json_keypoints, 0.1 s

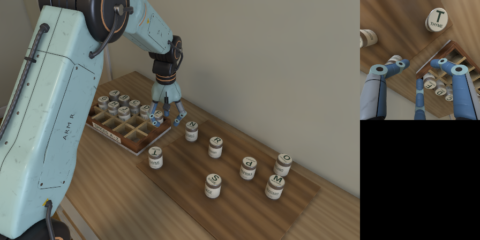R 523 158 122, 1 1 -100, -19 98 1, 51, tips 0 -33 146, 29 17 146, -29 16 146. Base. Camera -14 -304 678, 63 47 -62, 61 -79 1
{"arm": {"points": [522.1, 156.5, 242.4, 529.7, 122.9, 122.1, 516.4, 192.6, 122.7], "thumb": [0.0, -33.2, 146.3], "index": [29.1, 16.9, 146.2], "middle": [-29.2, 16.5, 146.2]}, "base": [0.0, 0.0, 0.000]}

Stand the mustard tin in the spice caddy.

{"arm": {"points": [526.1, 104.6, 242.2, 533.6, 70.2, 122.1, 520.4, 140.1, 122.3], "thumb": [0.0, -33.3, 146.3], "index": [29.1, 17.0, 146.1], "middle": [-29.4, 16.5, 146.1]}, "base": [0.1, 0.2, 0.000]}
